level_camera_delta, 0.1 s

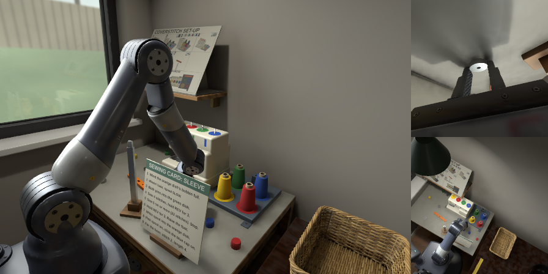R -124 503 747, -44 82 37, -63 1 -78, 31. Base. Camera 520, 1 33 94, 100 -4 0

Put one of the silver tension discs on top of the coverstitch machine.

R501498500500500500496 B500500500
